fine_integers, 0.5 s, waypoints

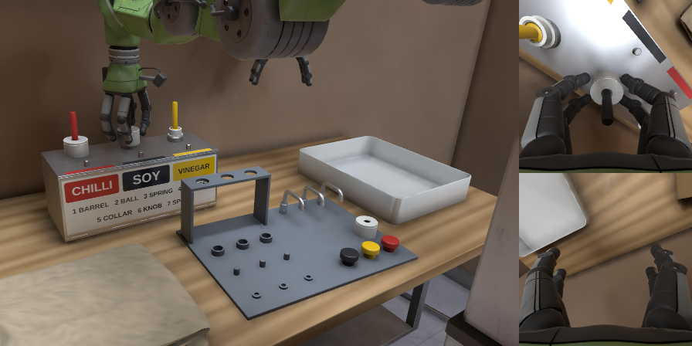R 719 -233 257, 0 0 -100, 39 92 0, 126, tips 18 -74 147, 18 74 147, -18 74 147, -18 -74 147. L 679 207 178, 0 0 -100, -64 77 0, 43, tips 18 29 146, 18 -30 147, -18 -30 147, -18 29 146. Base. Camera -247 537 501, 74 -55 -39, -57 -82 6
71879,-23288,25701,-6183,-30773,-41,12610,1842,-7385,14667,1842,7365,14673,-1842,7365,14673,-1842,-7366,14673,67916,20742,17814,10727,-29520,-1,4277,1849,2883,14639,1842,-2994,14680,-1842,-2972,14670,-1842,2921,14646,0,0,0

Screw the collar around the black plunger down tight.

71879,-23283,25699,-6184,-30777,-46,12610,1842,-7381,14669,1842,7362,14675,-1842,7362,14675,-1843,-7362,14675,67869,20688,17889,24443,-19666,-27,4316,1845,2905,14644,1842,-3005,14687,-1842,-2962,14676,-1842,2902,14671,8,1,3
